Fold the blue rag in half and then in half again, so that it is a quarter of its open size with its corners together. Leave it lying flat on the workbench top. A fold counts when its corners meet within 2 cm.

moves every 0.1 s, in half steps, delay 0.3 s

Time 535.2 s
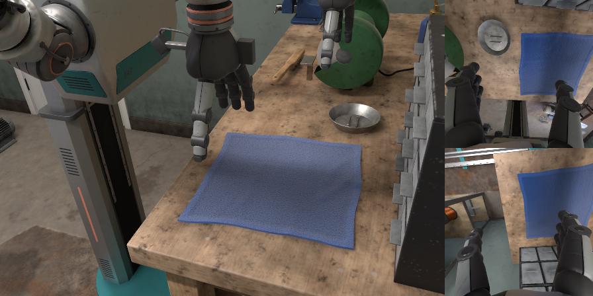C534 R494578382500600500536500593126t500425645i523574647m500574647r477574647e416500360 L552579454500600500464500407126t500576645i523426647m500426647r477426647e543527536

hold
R498500499
R496498495
R493496485498502499500
R487494474500504497500
R480492466500506497500e463506494
R474490457499506494500e456506496
R468490451499506494500e446510494
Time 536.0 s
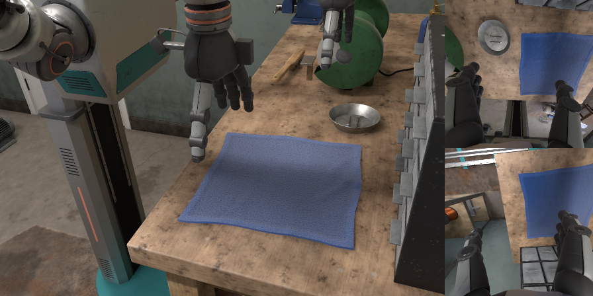C534 R493577380500600500537500593126t500425645i523574647m500574647r477574647e414500359 L552579454500600500464500407126t500576645i523426647m500426647r477426647e543527537

R463492448501508496500e442518492
R458496444501508496500e438526488
R454502444502506494500e433532488
R450508446505506493500e431540486
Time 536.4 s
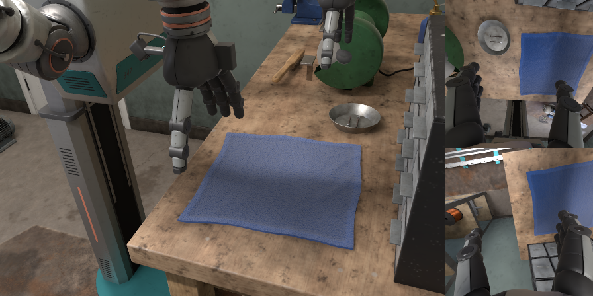C534 R487575371504600499541499591126t500425645i523574647m500574647r477574647e404503358 L552579454500600500464500407126t500576645i523426647m500426647r477426647e543527537

R449514450506504495500e434550486
R452522457506502495500e439558487
R457532463507500493500e444566486
R463538472509496494500e454574482
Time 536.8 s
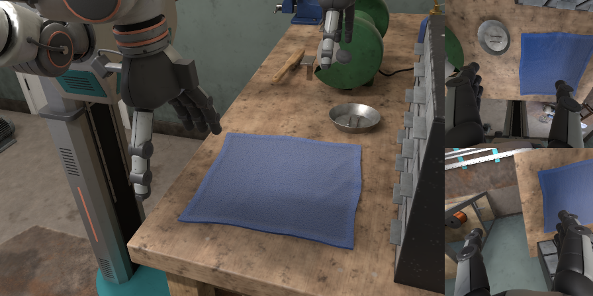C534 R478575359509600502545494589126t500425645i523574647m500574647r477574647e389511355 L552579454500600500464500407126t500576645i523426647m500426647r477426647e543527537

R474546482511492495500e465578480
R484552491512488494500e479582481
R496554502512484494500e492584480
R510554514511480495500e509586477
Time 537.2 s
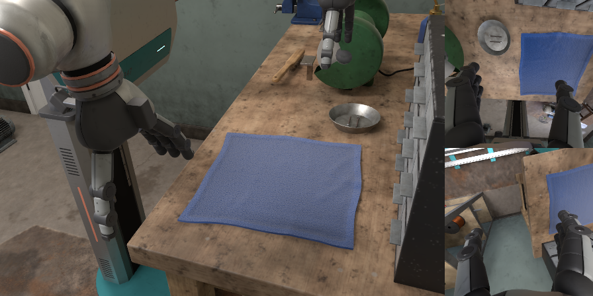C534 R468582351515599509544486589126t500425645i523574647m500574647r477574647e376526351 L552579454500600500464500407126t500576645i523426647m500426647r477426647e543527537

R520552524509476497500e524582476
R530548531508472496500e534578475
R540542537505470496500e548570477
R546534542501466496500e561560479
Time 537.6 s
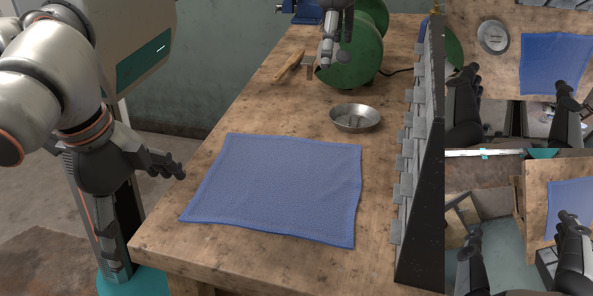C534 R467594352518596520532475591126t500425645i523574647m500574647r477574647e374544347 L552579454500600500464500407126t500576645i523426647m500426647r477426647e543527537

R550526544497464498500e567546481 Le500500500
R550518544496464499500e571530482
R551512545491462499500e576518485
R551508543490464498500e576510489
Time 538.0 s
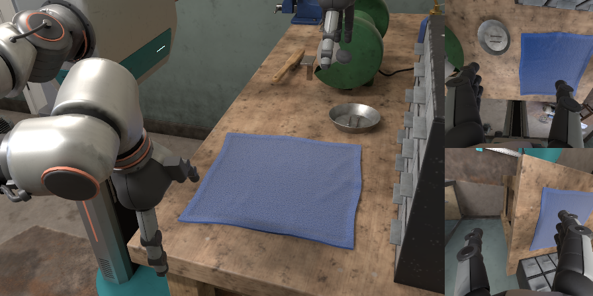C534 R475603360515595528509471595126t500425645i523574647m500574647r477574647e384560342 L552579454500600500464500407126t500576645i523426647m500426647r477426647e543527536

R544500538488466499500e573496493
R540496533486468500500e569484495
R537494528484470501500e563482497
R530490523484472501500e559480500
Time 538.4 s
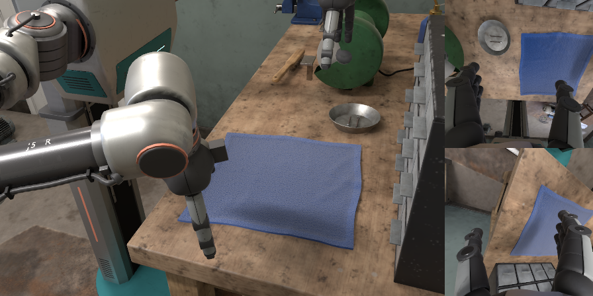C534 R486606369509596525482476596126t500425645i523574647m500574647r477574647e401565339 L552579454500600500464500407126t500576645i523426647m500426647r477426647e543527536

R526490518483476500500e551474504 Le500498500
R522488513484480501500e544472504 Le500500500
R520488509486482502500e538472505
R515490506487486501500e533478506
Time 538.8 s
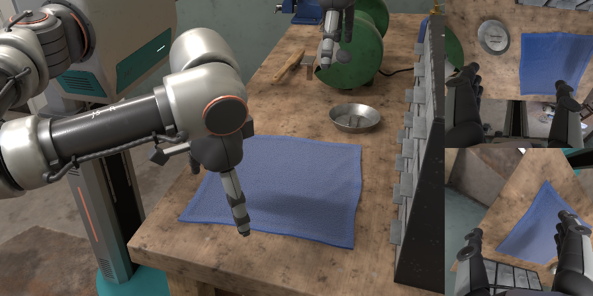C534 R494605375503599515460487591126t500425645i523574647m500574647r477574647e415561338 L552579454500600500464500407126t500576645i523426647m500426647r477426647e543527536

R511492505490490500500e519480504
R508494503492492501500e515482503
R504494501494494501500e510490502
hold
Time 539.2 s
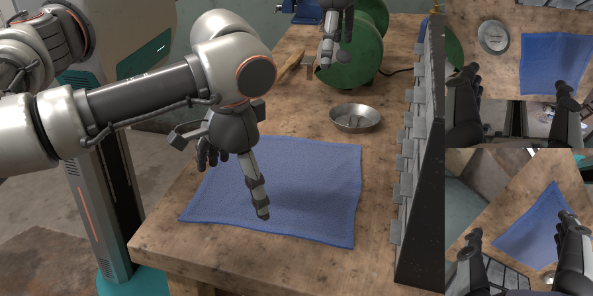C534 R498602377500600504448496585126t500425645i523574647m500574647r477574647e424555339 L552579454500600500464500407126t500576645i523426647m500426647r477426647e543527536

hold
hold
hold
R506500502500496500500t500505500i500495500m500495500r500495500 L502502497500490500500t500494500i500506500m500506500r500506500
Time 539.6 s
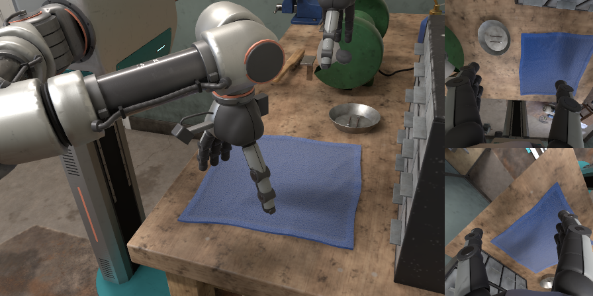C534 R499601378500600500444500583126t500425645i523574647m500574647r477574647e426552340 L552579454500600500464500407126t500576645i523426647m500426647r477426647e543527536

R512500501500492500500t500511500i500489500m500489500r500489500 L506504492500480500500t500489500i500511500m500511500r500511500
R522502500500490500500t500511500i500489500m500489500r500489500 L509510487500474500500t500488500i500512500m500512500r500512500
R529502501500488500500t500510499i500489499m500489499r500489499 L511516484500468500500t500490500i500511500m500511500r500511500
R535502502500486500500t500507499i500489499m500489499r500489499 L513526482500466500500t500492500i500511500m500511500r500511500
R539504503498486499500t500506500i500489500m500489500r500489500 L513532482500466500500t500494500i500511500m500511500r500511500
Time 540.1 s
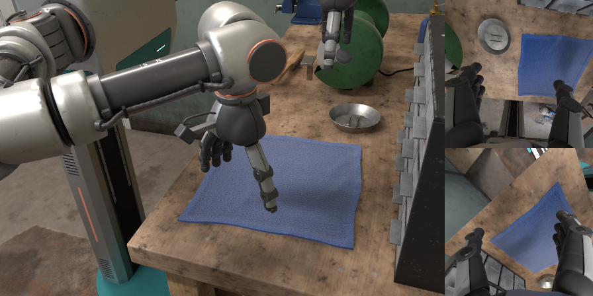C534 R501601378500600500442500581122t500429646i523568647m500568647r477568647e427552340 L552579453500600500471500404121t500571645i523432647m500432647r477432647e543527536

R542506503498486499500t500506500i500488500m500488500r500488500 L511538484500466500500t500494500i500511500m500511500r500511500
R545508502500486500500t500507500i500487500m500487500r500487500 L509538484500466500500t500494500i500511500m500511500r500511500
R545510502500486500500t500508500i500488500m500488500r500488500 L506538487500466500500t500493499i500511500m500511500r500511500
R542510503500486500500t500509499i500488500m500488500r500488500 L508540489498466499500t500491499i500511500m500511500r500511500
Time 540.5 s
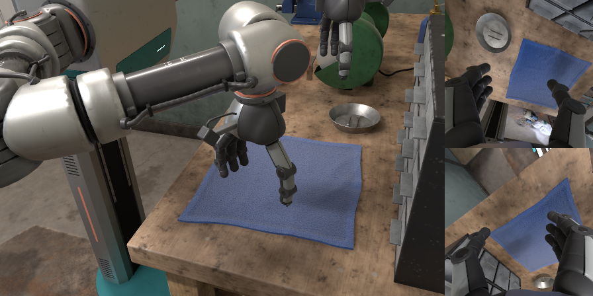C534 R508602378500600500434500575097t500439645i523554646m500554646r477554646e434552342 L555584449500600500496500400097t500560646i523446647m500446647r477446647e543530531

R542512503500486497500t500510499i500488500m500488500r500488500 L506540487498466499500t500491500i500512500m500512500r500512500
R542514503500486497500t500510500i500488500m500488500r500488500 L506540487500466500500t500490500i500512500m500512500r500512500
R541514504500486500500t500511500i500488500m500488500r500488500 L505542489500466500500t500490500i500512500m500512500r500512500
R541516504500486500500t500511500i500495500m500495500r500495500 L507540490500466500500t500490500i500507500m500507500r500507500
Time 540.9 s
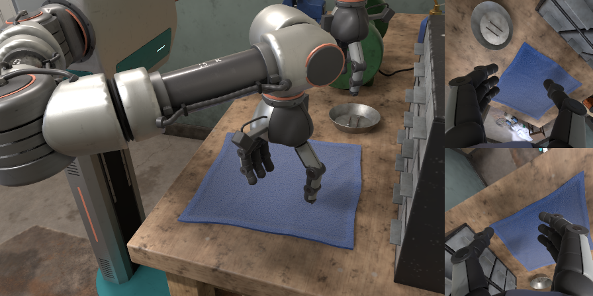C534 R518604379499600500426499567076t500447645i523540647m500540647r477540647e443553344 L557593446500600500522500402077t500553645i523458647m500458647r477458647e543534528

R540520501498488499500t500512500i500495500m500495500r500495500 L509540491500466500500t500490500i500506500m500506500r500506500
R539522500498488499500t500512500i500497500m500497500r500497500 L509542491500466500500t500488500i500504500m500504500r500504500
R536524501501486498500t500512500 L507540490498466499500t500488500
R534526500501486498500t500503500i500498500m500498500r500498500 L507540490501466498500t500498500
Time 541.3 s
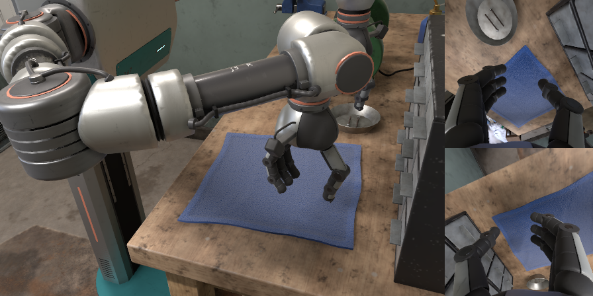C534 R527607379499600500419499559052t500458645i523528647m500528647r477528647e451554348 L558602444500600500547500412054t500543645i523471647m500471647r477471647e544538525

R532526500498486499500t500510498i500493499m500493499r500493499 L507538493501466498500t500493498i500505499m500505499r500505499
R527526499498486499500t500504500i500499500m500499500r500499500 L509534494500466500500t500497500i500501500m500501500r500501500
R522526500501486498500t500507498i500498499m500498499r500498499 L508530496500466500500t500495499i500502499m500502499r500502499
R517524500501486498500t500501500i500503500m500503500r500503500e510506507 L508528496498466499500t500490498i500503499m500503499r500503499
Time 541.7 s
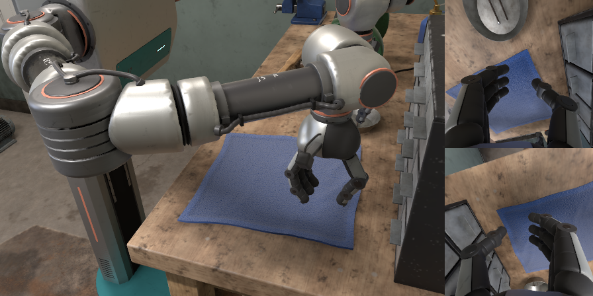C534 R535613379500600500414500550038t500470645i523525647m500525647r477525647e457557351 L560611442500600500569500427039t500532645i523475647m500475647r477475647e544543522

R512518496498486499500e508500506 L508522496498466499500t500499500i500499500m500499500r500499500
R508514499498486499500t500499501 L504516498500466500500t500499501e497500493
R504510501500490500500 L501510498500472500500
R503506500500494500500 L503504500500482500500
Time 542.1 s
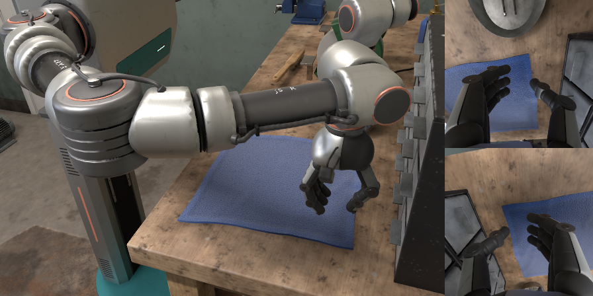C534 R541618379500600501409500540030t500475644i523522646m500522646r477522646e461559354 L562618441500600500585500448032t500527644i523478646m500478646r477478646e544547520

R501502498500496500500 L502502501500492500500i500499500m500499500r500499500
R500500500
L500500500
L500500500500500500500
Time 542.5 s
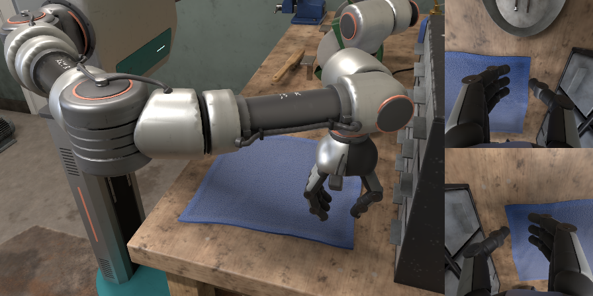C534 R542621379500600500406500533033t500474645i523524646m500524646r477524646e463559354 L562621440500600500594500467032t500526645i523476646m500476646r477476646e543547519

R500504500 L500502500
R501520498 L499518502
R502536497 L498536503500498500500
R502542497500498500500 L498544503
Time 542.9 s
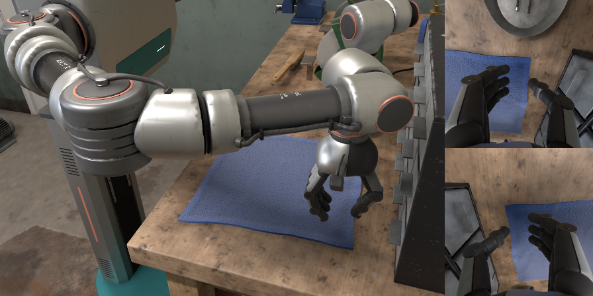C534 R542621379500600500405500532033t500474645i523524646m500524646r477524646e463559354 L563621440500600500595500468033t500526645i523476646m500476646r477476646e543547519

R501540498 L499542502500498500500
R500532500 L500530500
R500520500t500502500i500498500m500498500r500498500 L500518500t500496499i500502500m500502500r500502500
R500512500500498500500t500508500i500493500m500493500r500493500 L500512500t500494499i500508500m500508500r500508500
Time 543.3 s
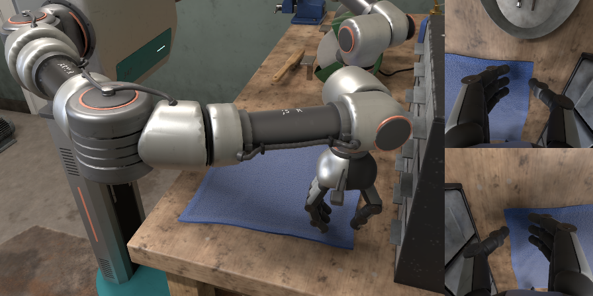C534 R542628379500600500405500531033t500474645i523524646m500524646r477524646e463562355 L562629441500600500595500469033t500526645i523476646m500476646r477476646e544550519

R500510500t500502499i500500501m500500501r500500501 L500510500t500494500i500505500m500505500r500505500
R500508500t500506499i500498500m500498500r500498500 L502510501t500495500i500505500m500505500r500505500
R501508498t500510497i500496499m500496499r500496499 Lt500495500i500505500m500505500r500505500
Rt500511497i500495499m500495499r500495499 Lt500495500
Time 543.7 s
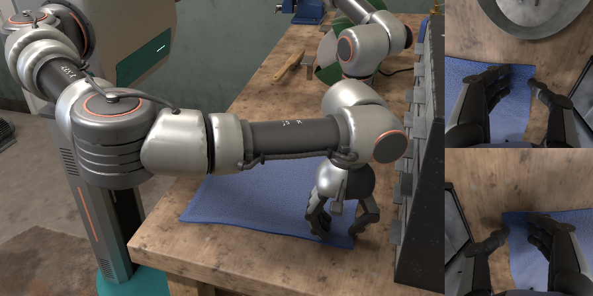C534 R542632379500600500405500531027t500477645i523521646m500521646r477521646e463565355 L562632441500600500595500469027t500523645i523479646m500479646r477479646e544553519

Lt500497499i500501500m500501500r500501500
Rt500506498i500496499m500496499r500496499 Lt500493498i500503499m500503499r500503499
Ri500496499m500496499r500496499 Lt500490497i500505499m500505499r500505499
L503508500t500490497i500505499m500505499r500505499
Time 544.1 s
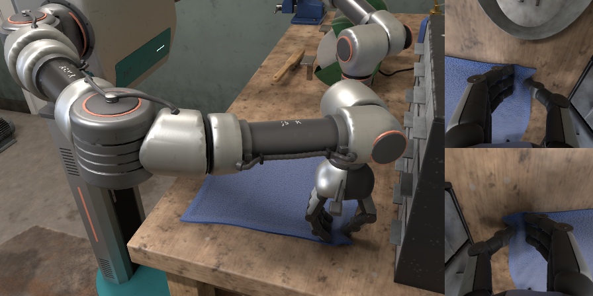C534 R542632379500600500405500531015t500486642i523518645m500518645r477518645e463565355 L562632441500600500595500469017t500518645i523484646m500484646r477484646e544553519

Rt500502500i500497500m500497500
Rt500502500r500498500 Lt500494498i500503500m500505499r500503500
Rm500498500 Lt500494498
R500496500t500502500i500498500m500498500r500498500 L500498500
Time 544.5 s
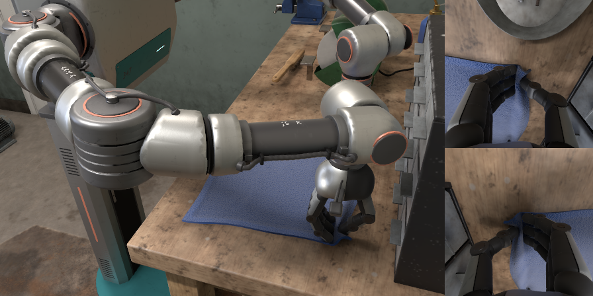C534 R542633379500600500405500531008t500489641i523514644m500515645r477514645e463565355 L562632441500600500595500469009t500512643i523488645m500485646r477487645e544553519

R496482499m500497500 L496484502t500494498i500502500m500506499r500502500
R485458504t500502500i500498500r500498500 L485460504i500502499r500503499
R469434510t500502500i500498500 L469434510t500494498i500502499m500508498
R450422516t500503499m500497499r500498500 L450422516
R435424520i500498500r500498500 L435424520t500495498m500509497
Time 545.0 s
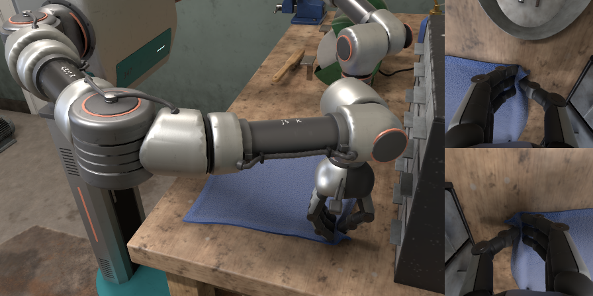C534 R542631379500600500405500531005t500491641i523512645m500513645r477512645e463564354 L562631441500600500595500469009t500510643i523490645m500484647r477489645e544552520

R425438523500500500500m500496499 L426436522i500502500r500502500
R417452525t500503499 L417452525
R421466526i500499500r500499500 L421468523
R435482520r500499500 L436482519t500496499m500506499
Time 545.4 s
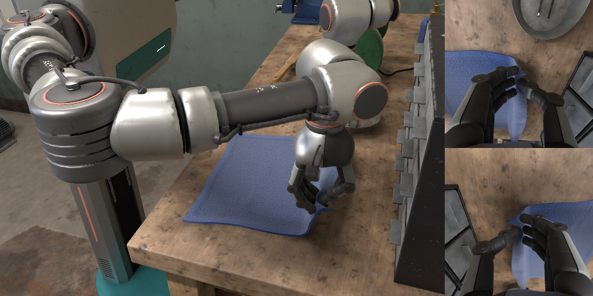C534 R531616382501600500405501531003t500492642i523510645m500513645r477511645e455557350 L551616444501600500595499469002t500507642i523491644m500488646r477491645e544541525

R459494513 L459494513
R485500504i500499500m500496499r500499500 L484500506m500506498
Rt500504499 Lt500495498i500501500r500501500
Rr500499500 Lm500507498
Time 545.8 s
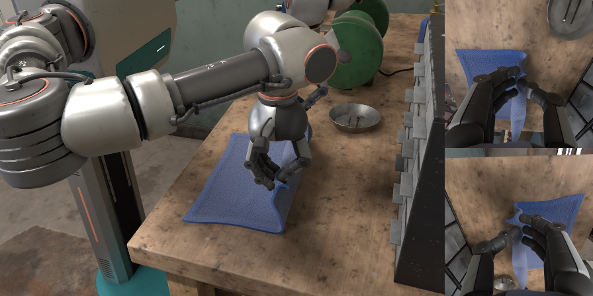C534 R515608387501600499405502531003t500492642i523509645m500513646r477510645e443555344 L535608449501600500595499469002t500507642i523493645m500488646r477493645e544533530

Rm500495499
R499500502i500499500r500498500 Lt500495498i500501500r500501500
hold
Rt500504498 Lt500494498i500501500r500501500
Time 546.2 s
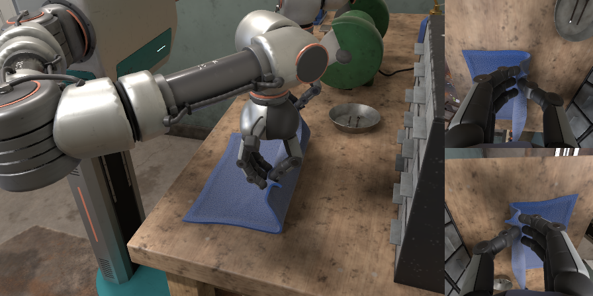C534 R513608388501600500405501531003t500492642i523509645m500513646r477509645e442555344 L533608450500600500595500469002t500507643i523493645m500488647r477493645e543532531

Rt500505498i500499500m500494498
R496500499e494490498 L496500502i500501500
R477502508e485494494 L478502507t500494497m500508497r500501500e497492500
R455506515i500499500e472502491 L456506514i500501500e496486502
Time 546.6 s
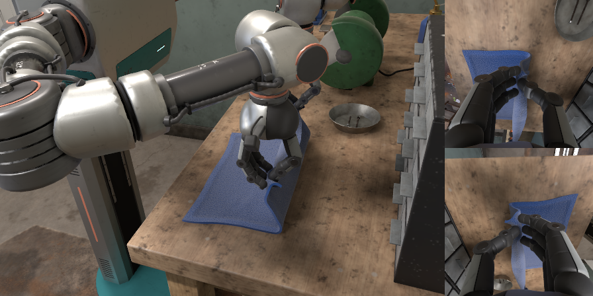C534 R513608388500600500405500531003t500492642i523508645m500513646r477508645e442555344 L533608450500600500595500469001t500507643i523494645m500488647r477494645e543532530

R436514521r500499500 L439514521
R427524525 L430524524
R427536525 L430538524r500501499
R434546522 L436548521
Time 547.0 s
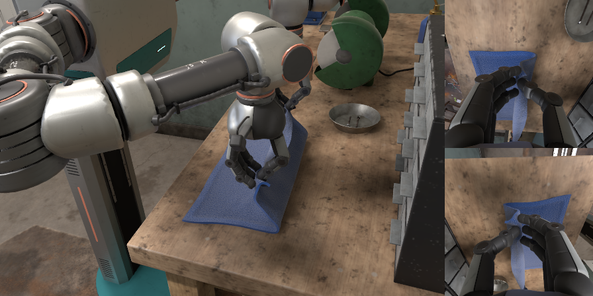C534 R506609390501600500405501531003t500492642i523507645m500513646r477508645e439554343 L527609452500600500595500469001t500507643i523495645m500488647r477495645e543531531

R445552520502502501500t500505498 L447552519
R454554517 L458552515
R466548513 L470548511
R477540508 L480538508
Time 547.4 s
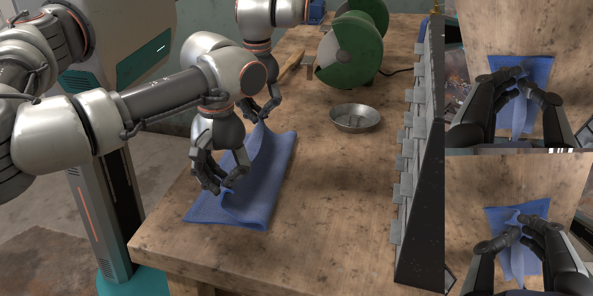C534 R491617395501600500405501531003t500492642i523507645m500513646r477507645e430558340 L512618457500600500595500469001t500507643i523495645m500488647r477495644e543531529

R488528504m500493498 L489526505
R493518503m500494498 L494518501
R497510500t500499500i500505501m500499499r500504500 L497510500t500501499i500495501m500503498r500495501
R498506499t500487502i500514502m500508500r500513501 L499506502500502500500t500513501i500485502m500492499r500485502
